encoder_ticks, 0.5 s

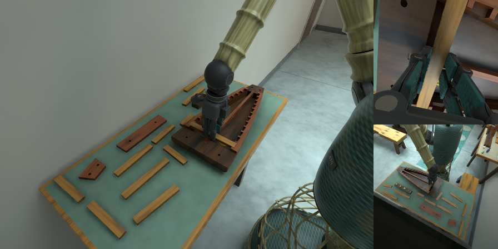R joints 148 15 29 127 -46 -39 79, 560 -80 67, 1 0 -100, -35 -94 0, 23. Torso joints 474. Base. Camera 492 467 587, 22 -71 -67, -96 -29 0
3734,2216,2380,3495,1523,1608,2944,23,474,0,0,2048

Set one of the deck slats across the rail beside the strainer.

3733,2214,2380,3494,1524,1605,2943,38,474,0,0,2048
